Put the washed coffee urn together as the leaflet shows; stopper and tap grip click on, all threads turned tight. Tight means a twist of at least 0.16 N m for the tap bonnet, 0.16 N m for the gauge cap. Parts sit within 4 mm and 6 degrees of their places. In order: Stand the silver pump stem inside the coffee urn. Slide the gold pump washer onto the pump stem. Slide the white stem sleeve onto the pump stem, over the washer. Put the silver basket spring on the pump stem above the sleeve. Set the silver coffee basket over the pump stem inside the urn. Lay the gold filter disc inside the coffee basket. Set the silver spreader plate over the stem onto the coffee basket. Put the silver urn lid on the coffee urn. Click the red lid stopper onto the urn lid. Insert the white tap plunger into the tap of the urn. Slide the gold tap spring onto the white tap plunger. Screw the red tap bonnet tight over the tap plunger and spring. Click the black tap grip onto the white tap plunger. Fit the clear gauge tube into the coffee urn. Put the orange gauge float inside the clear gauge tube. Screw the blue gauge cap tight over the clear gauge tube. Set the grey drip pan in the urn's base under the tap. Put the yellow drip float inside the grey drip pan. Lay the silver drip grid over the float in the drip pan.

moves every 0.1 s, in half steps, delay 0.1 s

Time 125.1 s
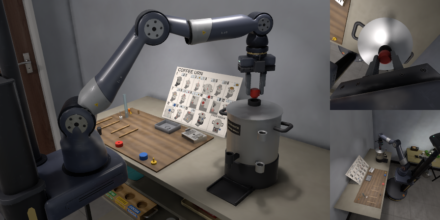C522 R570587496500600500600500501034e487523481

R498522499
R498524499
R498524499
R498530500
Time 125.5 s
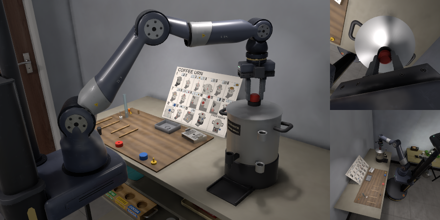C522 R570589496501600500600499501034e487523481

R498532500
hold
hold
R498522499
R498510499
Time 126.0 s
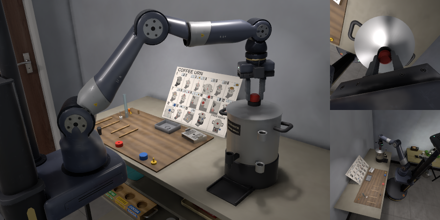C522 R570590496502600500600498501034e487523481

R498498499
R498488499
R498486499
hold
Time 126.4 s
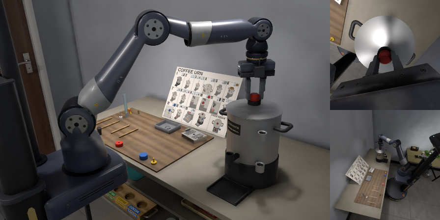C522 R570588496500600500600500501034e487523481

hold
hold
R498502500
R498506500
R498506499
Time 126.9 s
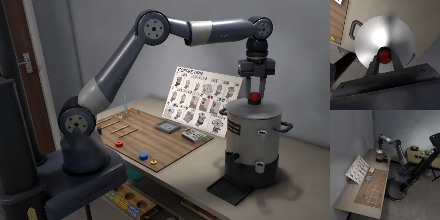C522 R570588496500600500600500501034e487523481

R498500499500500500518
hold
hold
hold
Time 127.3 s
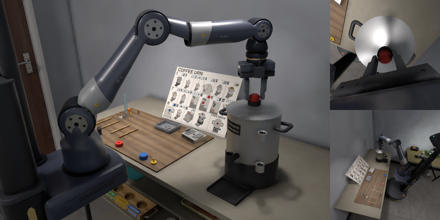C522 R570589496500600500600500501051e487523481

hold
hold
R498466499
R496436501500500500478
R485430514502504500500
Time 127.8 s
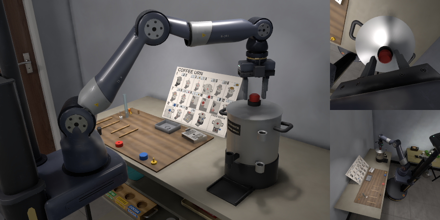C522 R570587496500600500600500501052e487523481

R466446531504506501500
R445480551504508501500
R429518565504510499500
R421536573504512499500
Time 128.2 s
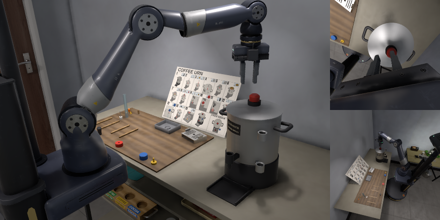C522 R564576502500600503600500498030e481518482

R421536571506512499500
R423536571506512499500
R423536571506512499500
R423536571506512501500
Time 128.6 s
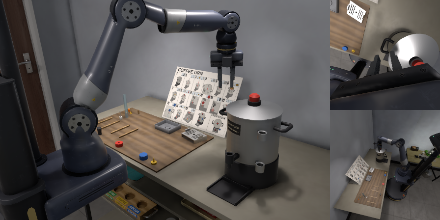C522 R547584518502600506599499488030e469510486

R421536573506512501500
R423536573506512499500
R425534570506510499500
R425536570506510501500
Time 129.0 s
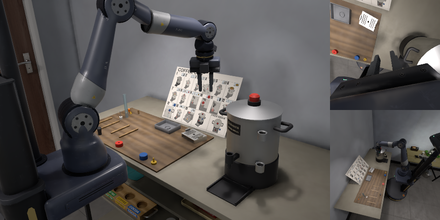C522 R530593534503599510598499479030e459506489

R423536573506512501500
R425536570506512499500
R425536570506510499500
R425536570506510499500
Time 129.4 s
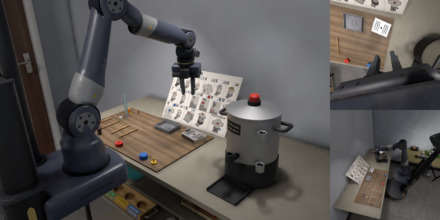C522 R514601550505599513596499471030e453505494

R427536570506512501500
R427536570506512501500
R425536570506510499500
R425534570506510499500
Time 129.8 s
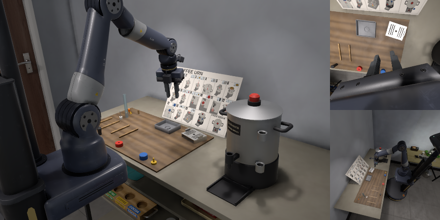C522 R497609566507598516593500462030e449506501

R425536572506512499500
R427534570505512497500
R427536570505510497500
R427536570506510499500
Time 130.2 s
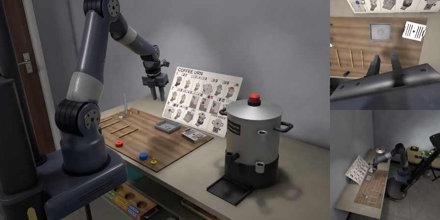C522 R481618582511598519589499454030e445509511

R425536570504512499500
R427534570503512497500
R425536570505512497500
R427534570506512499500
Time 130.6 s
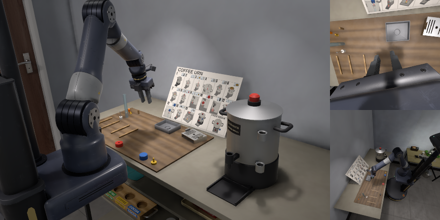C522 R465626598514597520585498447030e439516523

R425536570506510499500
R427536570506510499500
R427536570505512497500
R427534570505512497500
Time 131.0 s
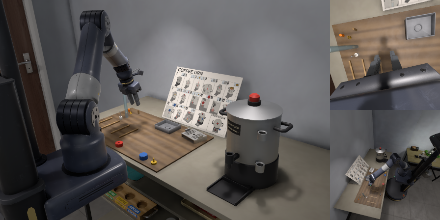C522 R446635616518596522579499439030e428528538

R427534570506510499500
R428534567506510499500
R435532561505510497500
R447526550506508499500
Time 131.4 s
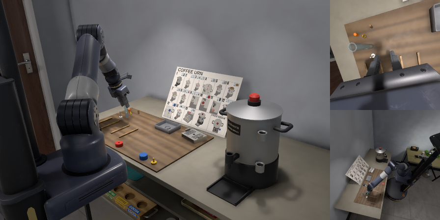C522 R432642629522595523574499433030e422538546

R461518534504506499500
R480506517
hold
hold
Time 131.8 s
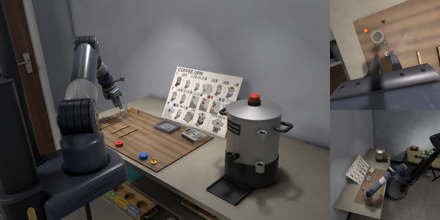C522 R423647638525594524571500429030e416548551

hold
hold
hold
R503498497
hold
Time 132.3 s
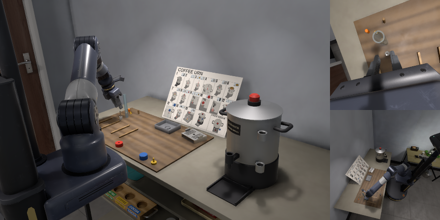C522 R423646638524594524571500429030e416548551

hold
hold
R503520495
R502542493
R502544493
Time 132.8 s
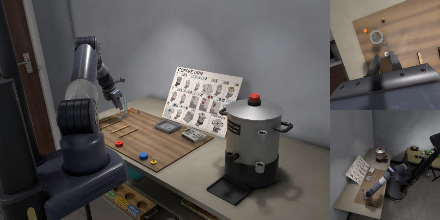C522 R424651637524594524571500429030e416550552

R500530498
R501516498
hold
hold
